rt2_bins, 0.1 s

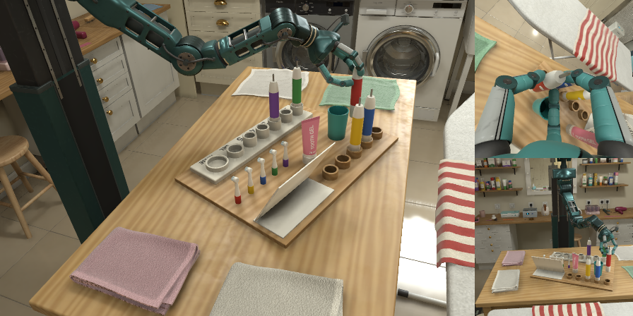R 771 165 184, 79 -10 -61, -8 -99 7, 28, tips 0 -24 153, 18 11 151, -18 11 151. Base. Camera 840 -862 635, -32 75 -58, 94 34 -8

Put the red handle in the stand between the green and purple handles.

0 109 129 134 128 128 128 233 128 128 128 128 128 128 128 128 128 128 128 128
